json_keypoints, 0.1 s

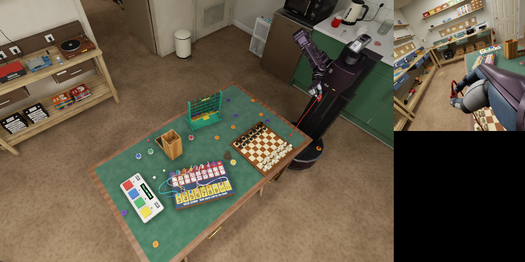R 447 57 460, 23 84 -50, 96 -26 0, 2, tips 11 28 104, 16 47 106, 6 38 53, -8 36 47, -18 35 42. Base. Camera 1661 387 1472, -35 -47 -81, -80 60 0
{"arm": {"points": [420.0, -43.6, 519.7, 436.9, 59.7, 460.0, 457.8, 54.0, 460.0], "thumb": [11.4, 28.0, 103.9], "index": [15.7, 46.8, 105.5], "middle": [5.7, 37.5, 53.1], "ring": [-8.4, 35.9, 46.6], "little": [-18.2, 34.8, 42.5]}, "base": [0.0, 0.0, 0.000]}

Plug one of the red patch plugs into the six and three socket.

{"arm": {"points": [420.1, -44.0, 557.5, 437.8, 59.1, 497.8, 457.2, 53.7, 497.8], "thumb": [13.8, 41.0, 99.9], "index": [16.4, 32.4, 99.4], "middle": [5.6, 37.0, 53.3], "ring": [-8.5, 36.1, 46.3], "little": [-17.9, 34.8, 42.5]}, "base": [-0.1, 0.1, 0.000]}
